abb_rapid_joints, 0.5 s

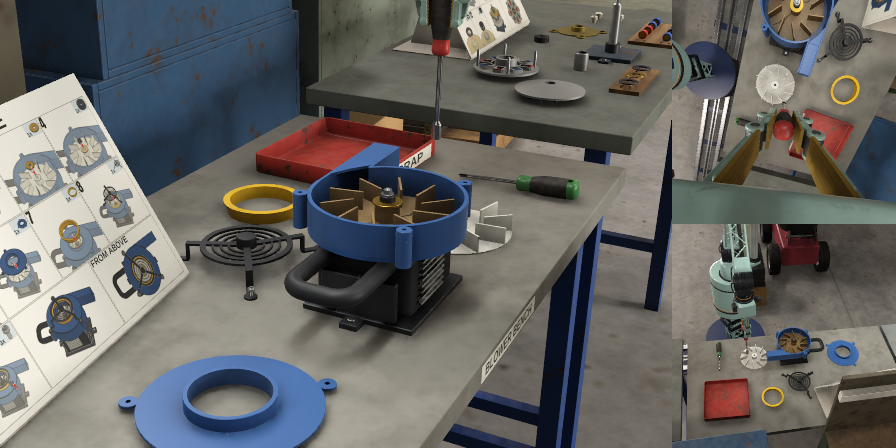R joints 28 22 108 2 51 -99, 628 -309 316, 0 2 -100, 94 -34 0, 31. Torso joints 104. Base. Camera 817 1106 603, -3 -92 -40, -100 3 0
MoveAbsJ [27.9,21.9,107.5,1.6,51.0,-99.1], vmax, fine, tool0;
g_MoveTo 30.5;
Set_torso [103.6];
Set_base [0.0,0.0,0.0];

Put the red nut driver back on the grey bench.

MoveAbsJ [37.1,25.8,106.3,0.3,47.8,-66.6], vmax, fine, tool0;
g_MoveTo 0.0;
Set_base [0.0,0.1,0.0];
